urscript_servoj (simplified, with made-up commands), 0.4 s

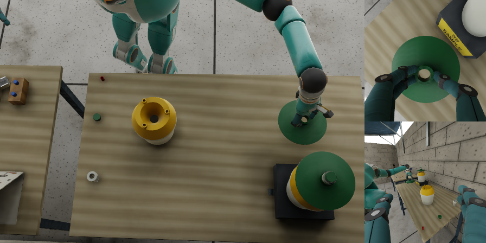R joints 21 51 19 131 122 -62 56, 345 -157 386, 20 98 -7, 98 -19 2, 126, tips 0 -75 146, 12 74 147, -12 74 147. L joints -5 71 38 72 -121 94 -55, 259 773 129, 8 19 -98, 92 -38 0, 28, tips 0 23 144, 12 -23 146, -12 -23 146. Torso joints 471. Base. Camera 769 611 1318, -27 -17 -95, -40 91 -4
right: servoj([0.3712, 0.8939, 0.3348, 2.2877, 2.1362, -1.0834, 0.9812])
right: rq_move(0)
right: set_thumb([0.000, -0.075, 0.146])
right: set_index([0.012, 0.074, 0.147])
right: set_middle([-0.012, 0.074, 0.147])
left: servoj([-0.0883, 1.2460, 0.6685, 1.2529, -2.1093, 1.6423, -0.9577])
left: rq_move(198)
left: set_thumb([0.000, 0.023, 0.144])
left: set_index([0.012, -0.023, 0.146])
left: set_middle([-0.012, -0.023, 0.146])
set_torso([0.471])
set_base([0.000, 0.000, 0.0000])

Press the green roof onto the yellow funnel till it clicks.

right: servoj([0.3726, 0.8954, 0.3378, 2.2891, 2.1375, -1.0831, 0.9829])
left: servoj([-0.1456, 1.3680, 0.7174, 1.4386, -1.9279, 1.7441, -0.9982])
left: rq_move(228)
left: set_thumb([0.000, 0.005, 0.137])
left: set_index([0.012, -0.007, 0.141])
left: set_middle([-0.012, -0.009, 0.141])
